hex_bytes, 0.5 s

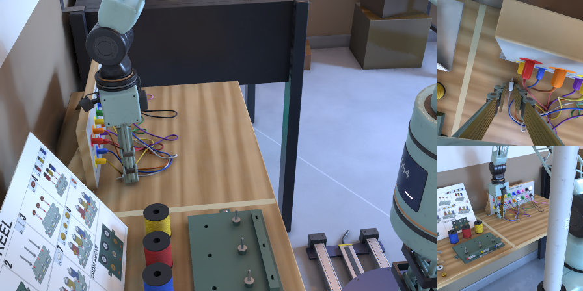R -232 739 1005, 0 100 0, -24 0 97, 22. Base. Camera 766, -1 56 83, 100 2 0

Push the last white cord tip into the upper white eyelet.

7FF801804800800800FFF800800800
